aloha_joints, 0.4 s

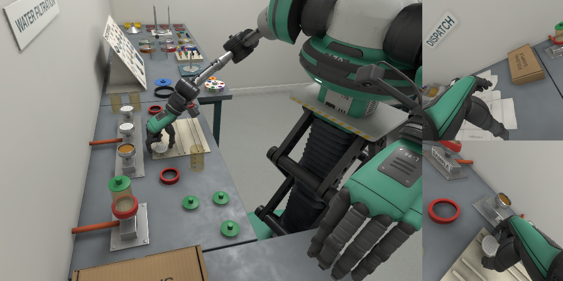R joints -6 54 -14 111 22 -54 44, 437 -337 22, 2 -1 -100, 99 -16 2, 35, tips 15 12 125, 15 81 126, 6 43 74, -10 40 66, -21 39 59. L joints 102 82 -93 130 66 -69 52, 440 270 287, 1 0 -100, -100 0 -1, 96, tips 15 12 123, 21 -106 124, 4 -106 125, -13 -107 122, -28 -104 102. Torso joints 327. Camera 714 330 585, -48 -64 -60, -82 57 3
[1.772, 1.438, -1.621, 2.269, 1.146, -1.207, 0.911, 1.00, 0.015, 0.012, 0.123, 0.021, -0.106, 0.124, 0.004, -0.106, 0.125, -0.013, -0.107, 0.122, -0.028, -0.104, 0.102, -0.108, 0.936, -0.238, 1.945, 0.381, -0.942, 0.766, 0.36, 0.015, 0.012, 0.125, 0.015, 0.081, 0.126, 0.006, 0.043, 0.074, -0.010, 0.040, 0.066, -0.021, 0.039, 0.059, 0.327]

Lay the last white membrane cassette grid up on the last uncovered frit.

[1.772, 1.438, -1.621, 2.269, 1.146, -1.207, 0.911, 1.00, 0.015, 0.012, 0.123, 0.021, -0.106, 0.124, 0.004, -0.106, 0.125, -0.013, -0.107, 0.122, -0.028, -0.104, 0.102, -0.108, 0.936, -0.238, 1.946, 0.381, -0.942, 0.766, 0.24, 0.015, 0.021, 0.125, 0.015, 0.073, 0.126, 0.006, 0.043, 0.074, -0.010, 0.040, 0.066, -0.022, 0.039, 0.059, 0.327]
